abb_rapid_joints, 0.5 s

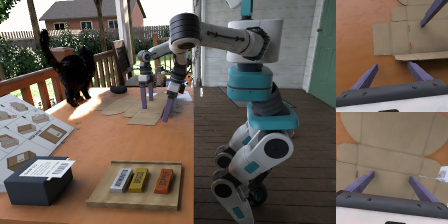R joints 92 0 -110 50 -76 76 -136, 570 -18 15, 1 0 -100, 6 -100 0, 127. L joints 109 49 -125 132 -113 63 -86, 401 187 33, 31 -3 -95, 9 -99 6, 104. Torso joints 274. Base. Camera 127 1146 413, 25 -90 -35, -97 -25 -5
T_ROB_R: MoveAbsJ [91.7,-0.1,-110.2,50.0,-75.6,75.6,-135.5], vmax, fine, tool0;
T_ROB_R: g_MoveTo 127.5;
T_ROB_L: MoveAbsJ [109.1,48.5,-124.9,132.0,-113.4,63.2,-85.6], vmax, fine, tool0;
T_ROB_L: g_MoveTo 103.7;
Set_torso [274.3];
Set_base [0.0,0.0,0.0];

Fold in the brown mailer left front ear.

T_ROB_R: MoveAbsJ [89.9,-0.4,-110.7,48.9,-75.9,74.6,-137.1], vmax, fine, tool0;
T_ROB_R: g_MoveTo 128.0;
T_ROB_L: MoveAbsJ [106.1,47.8,-122.4,120.0,-107.0,62.7,-102.3], vmax, fine, tool0;
T_ROB_L: g_MoveTo 109.7;
Set_torso [272.7];
Set_base [-0.2,0.0,0.0];
